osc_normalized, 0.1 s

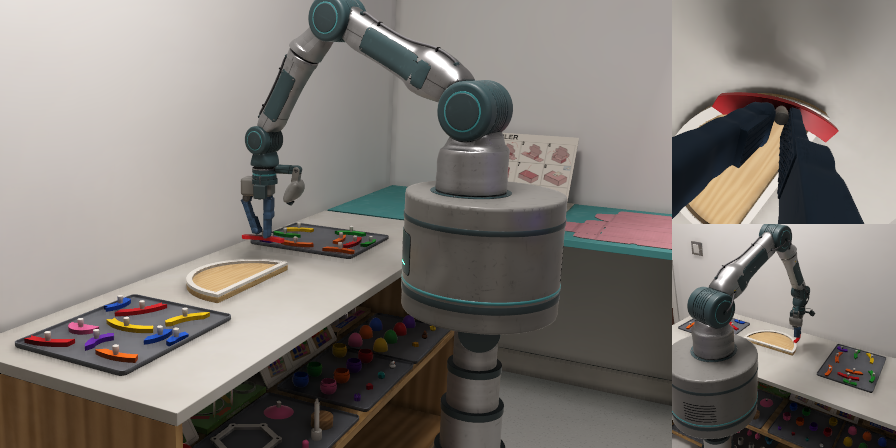R 545 -294 856, 0 0 -100, -99 12 0, 10. Base. Camera 147 1602 1332, 11 -97 -23, -99 -11 2

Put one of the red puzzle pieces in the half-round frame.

[0.014, 0.049, -0.049, 0.001, 0.001, 0.088, 0.83, 0.000, 0.000, 0.000]
